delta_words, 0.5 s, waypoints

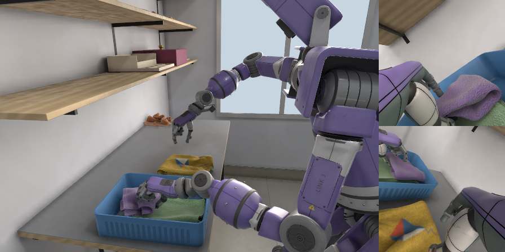R -49 411 1022, -12 99 -7, -87 -14 -47, 28, tips 15 17 124, 15 76 125, 6 44 74, -10 40 66. L -161 494 694, -59 80 12, 78 60 -16, 27, tips 15 -17 124, 15 -75 125, 6 -43 74, -10 -40 66. Base. Camera 569, -1 32 95, 100 3 0

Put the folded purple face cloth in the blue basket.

R right 0 open 1t500500500i500500500m500500500r500500500 L right 6 down 5 near 1 close 10t500493500i500506500m501500500r500500501 B500500500
